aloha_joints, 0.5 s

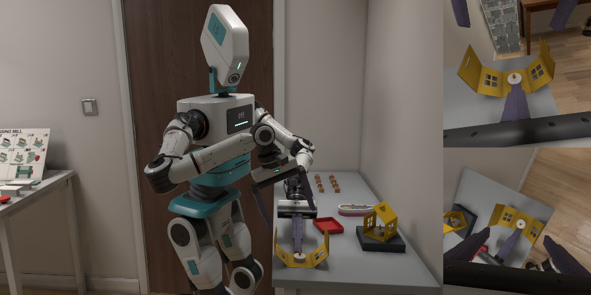R joints 53 63 -41 114 -102 92 90, 470 -290 969, 26 16 -95, -70 -64 -31, 128. L joints 59 1 -88 77 -135 35 19, 479 -247 838, 31 -72 -62, -92 -40 0, 0. Torso joints 370. Base. Camera 857 -1247 1416, -53 82 -23, 84 54 -4
[1.028, 0.010, -1.528, 1.344, -2.359, 0.612, 0.324, 0.00, 0.928, 1.094, -0.718, 1.991, -1.786, 1.610, 1.575, 1.00, 0.370, 0.000, 0.000, 0.000]

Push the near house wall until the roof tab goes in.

[1.026, 0.003, -1.538, 1.322, -2.347, 0.617, 0.315, 0.00, 0.552, 1.390, -0.719, 2.192, -1.965, 1.004, 1.921, 1.00, 0.370, 0.000, 0.000, 0.000]
